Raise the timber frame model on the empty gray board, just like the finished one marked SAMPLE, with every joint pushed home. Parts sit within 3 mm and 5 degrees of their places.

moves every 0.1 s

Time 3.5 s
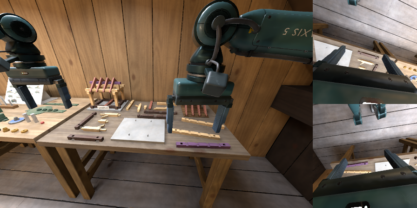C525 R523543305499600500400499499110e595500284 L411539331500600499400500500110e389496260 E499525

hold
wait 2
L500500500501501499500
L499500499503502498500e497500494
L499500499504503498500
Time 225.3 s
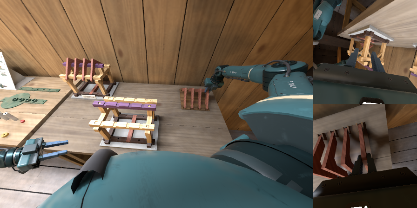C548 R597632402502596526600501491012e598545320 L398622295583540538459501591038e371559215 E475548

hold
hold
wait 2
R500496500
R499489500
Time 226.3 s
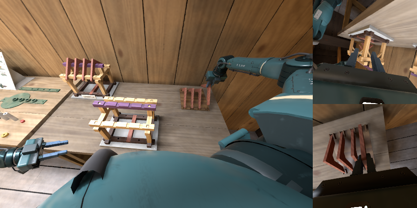C548 R593616400502596527600501491011e604539316 L398622295583540538459501591038e371559215 E475548

R473462482
R468464480
R466468479
R464469477
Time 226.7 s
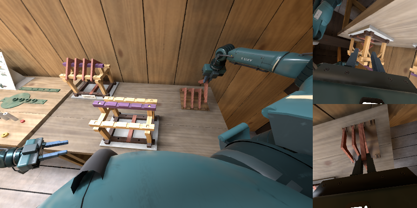C548 R579601391502596527600501491011e610536310 L398622295583540538459501591038e371559215 E475548

R463471476
R461472476
R461474476
R460475475e495491504
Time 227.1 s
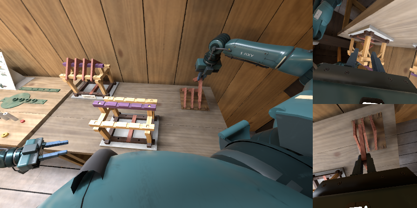C548 R565590382502596527600501491011e611534308 L398622295583540538459501591038e371559215 E475548

R460476475
R460476474499500500500
R459478474
R459479474
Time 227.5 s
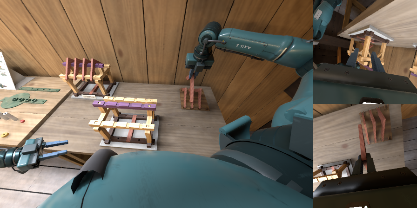C548 R545578370502596526600500491011e607530312 L398622295583540538459501591038e371559215 E475548

R459480474
R459481474
R458482474e478483517
R458484474e473482518
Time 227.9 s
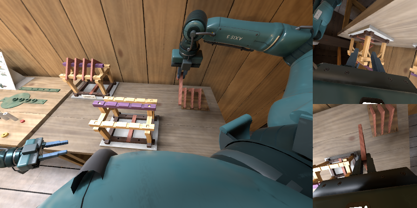C548 R527570358502597526600500491011e599524319 L398622295583540538459501591038e371559215 E475548

R457486473e470482518
R457488473e467482517
R457490473
R456492472
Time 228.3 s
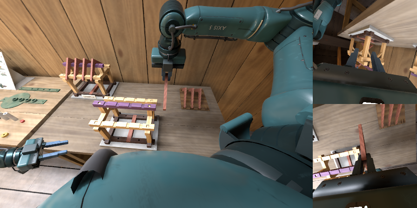C548 R508565346502597526600500491011e585516327 L398622295583540538459501591038e371559215 E475548

R456497472
R458503473
R461510476
R466518479e462497507
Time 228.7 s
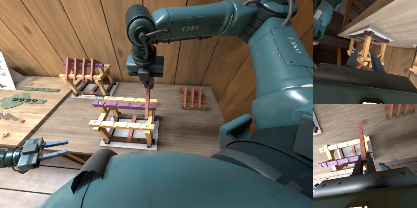C548 R490568335502597525600500491011e566512332 L398622295583540538459501591038e371559215 E475548

R476525485
R485528491
R492524495
R497516498
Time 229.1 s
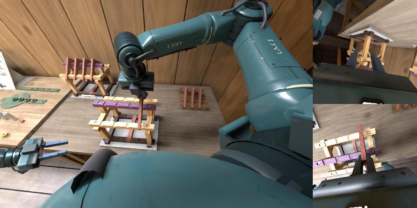C548 R484578331502597525600500491011e556515335 L398622295583540538459501591038e371559215 E475548

R500507499
hold
R500500500
hold
R500501500
R500504501
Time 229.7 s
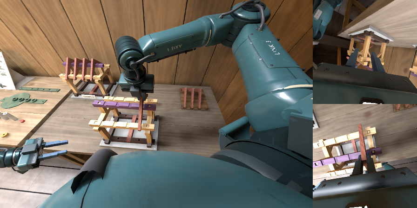C548 R484579331502597525600501491011e556516335 L398622295583540538459501591038e371559215 E475548

R499509501
R499511501501500500500
R500511500
R500510500
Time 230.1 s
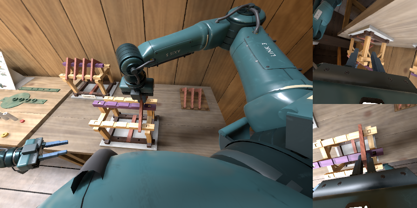C548 R484584331502597526600501491011e555518336 L398622295583540538459501591038e371559215 E475548

R500509500
R500506500
R500505500
R500505500
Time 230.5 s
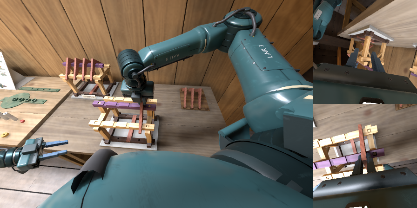C548 R484586331502597526600501491011e555519336 L398622295583540538459501591038e371559215 E475548

R500507500
R500508500
hold
hold
R501500501
